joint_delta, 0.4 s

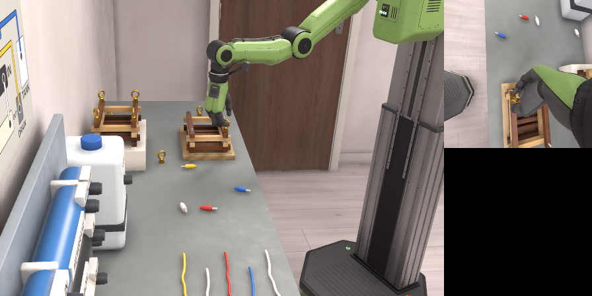R joints 51 -1 44 -94 -31, 603 -161 138, -50 -30 -81, 69 42 -59, 24, tips 15 27 124, 24 66 125, 6 66 125, -10 40 66. Torso joints 871. Base. Camera 1399 1189 784, -45 -78 -43, -87 48 5

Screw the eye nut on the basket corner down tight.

R438475621431001499t500500500i500500501m500500500r500500500 B500500500
